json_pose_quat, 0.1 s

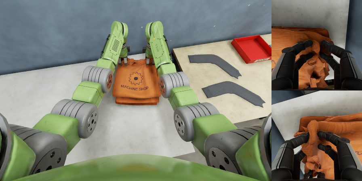R 656 -94 99, 5 0 -100, -100 -1 -5, 7, tips 19 -13 144, 18 10 143, -18 10 143, -18 -10 144. L 668 84 91, 5 0 -100, 100 1 5, 18, tips 19 17 147, 18 -18 147, -18 -17 147, -18 17 147. Base. Head 0 63. Camera 99 0 774, 45 0 -89, 0 -100 0
{"right": {"position": [0.656, -0.094, 0.099], "rotation": [0.016, -0.710, 0.704, -0.018], "gripper": 0.007, "thumb": [0.019, -0.013, 0.144], "index": [0.018, 0.010, 0.143], "middle": [-0.018, 0.010, 0.143], "ring": [-0.018, -0.010, 0.144]}, "left": {"position": [0.668, 0.084, 0.091], "rotation": [0.017, 0.704, 0.710, 0.018], "gripper": 0.018, "thumb": [0.019, 0.017, 0.147], "index": [0.018, -0.018, 0.147], "middle": [-0.018, -0.017, 0.147], "ring": [-0.018, 0.017, 0.147]}, "base": [0.000, 0.000, 0.000], "head": [-0.001, 1.101]}

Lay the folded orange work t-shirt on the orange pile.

{"right": {"position": [0.658, -0.094, 0.099], "gripper": 0.000, "thumb": [0.019, -0.001, 0.139], "index": [0.018, -0.005, 0.137], "middle": [-0.018, -0.006, 0.136], "ring": [-0.018, 0.005, 0.137]}, "left": {"position": [0.669, 0.084, 0.090], "gripper": 0.009, "thumb": [0.019, 0.012, 0.147], "index": [0.018, -0.013, 0.147], "middle": [-0.018, -0.012, 0.147], "ring": [-0.018, 0.011, 0.147]}}
